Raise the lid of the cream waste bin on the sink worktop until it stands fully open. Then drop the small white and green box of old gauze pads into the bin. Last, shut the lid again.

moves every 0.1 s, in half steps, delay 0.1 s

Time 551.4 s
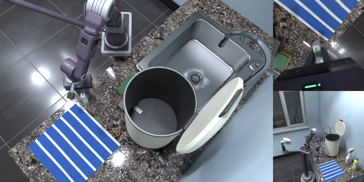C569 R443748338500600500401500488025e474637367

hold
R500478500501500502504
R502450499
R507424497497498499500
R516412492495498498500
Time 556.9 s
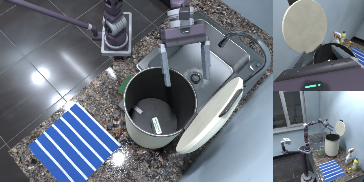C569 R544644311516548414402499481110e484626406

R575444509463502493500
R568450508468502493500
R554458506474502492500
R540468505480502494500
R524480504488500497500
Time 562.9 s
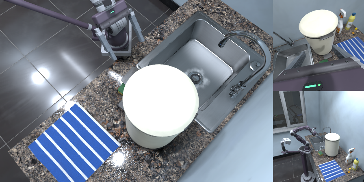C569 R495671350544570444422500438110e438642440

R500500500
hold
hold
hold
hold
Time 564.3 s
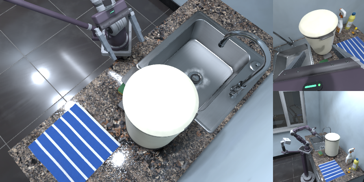C569 R495671350544571444422500438110e438642440

done
